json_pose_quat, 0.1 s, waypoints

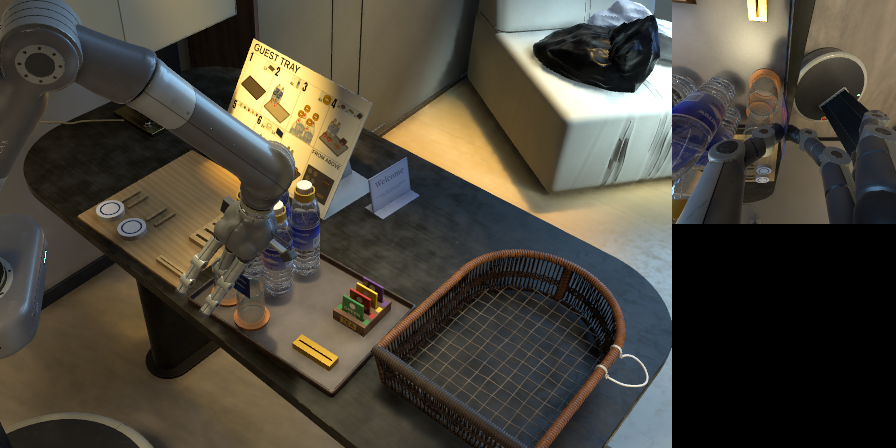R 503 63 926, -25 15 -96, -74 -67 9, 0, tips 0 -12 176, 30 110 169, 0 9 178, -30 109 168. Base. Camera 486 -960 1934, 15 74 -66, 98 -18 2
{"arm": {"position": [0.503, 0.063, 0.926], "rotation": [0.018, -0.902, 0.407, 0.145], "gripper": 0.000, "thumb": [0.000, -0.012, 0.176], "index": [0.030, 0.110, 0.169], "middle": [0.000, 0.009, 0.178], "ring": [-0.030, 0.109, 0.168]}, "base": [0.000, 0.000, 0.000]}

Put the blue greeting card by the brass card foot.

{"arm": {"position": [0.550, 0.028, 0.925], "rotation": [0.003, -0.902, 0.416, 0.115], "thumb": [0.000, -0.008, 0.174], "index": [0.030, 0.116, 0.164], "middle": [0.000, 0.004, 0.176], "ring": [-0.030, 0.109, 0.169]}, "base": [0.000, 0.000, 0.001]}
